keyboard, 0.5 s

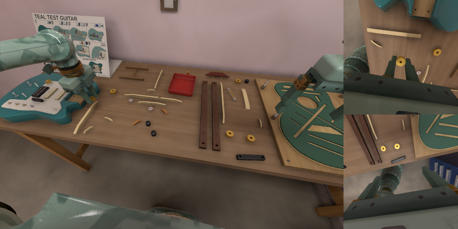R 318 239 198, 0 100 0, 98 0 -17, 110. L -330 394 395, 1 100 0, 28 0 96, 24. Base. Head 10 52. Camera 1360, 0 79 62, 100 0 0

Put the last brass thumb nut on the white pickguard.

L> x24 B -26 95 -0.1
